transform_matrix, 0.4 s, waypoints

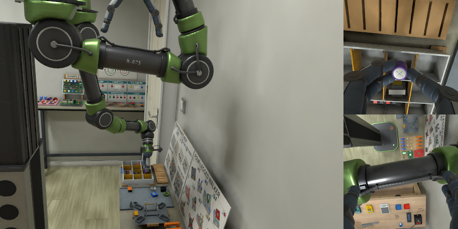R 274 -201 1619, 0 0 -100, 100 0 0, 126, tips 0 -75 146, 12 74 147, -12 74 147. L 411 402 858, 0 -1 -100, 0 -100 1, 16, tips 0 17 145, 12 -16 147, -12 -16 146. Base. Camera 235 -981 1625, 20 93 -30, 98 -18 8
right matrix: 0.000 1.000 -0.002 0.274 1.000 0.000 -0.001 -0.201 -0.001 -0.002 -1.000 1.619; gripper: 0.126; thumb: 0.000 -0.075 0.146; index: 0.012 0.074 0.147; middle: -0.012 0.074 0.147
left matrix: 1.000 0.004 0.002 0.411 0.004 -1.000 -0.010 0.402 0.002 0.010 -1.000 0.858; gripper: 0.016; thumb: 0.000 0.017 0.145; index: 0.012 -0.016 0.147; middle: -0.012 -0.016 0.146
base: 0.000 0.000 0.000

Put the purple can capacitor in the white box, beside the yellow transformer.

right matrix: 0.000 1.000 -0.001 0.274 1.000 0.000 -0.001 -0.202 -0.001 -0.001 -1.000 1.619
left matrix: 1.000 0.005 0.001 0.411 0.005 -1.000 -0.005 0.402 0.001 0.005 -1.000 0.849; gripper: 0.002; thumb: 0.000 0.010 0.143; index: 0.012 -0.009 0.145; middle: -0.012 -0.010 0.144
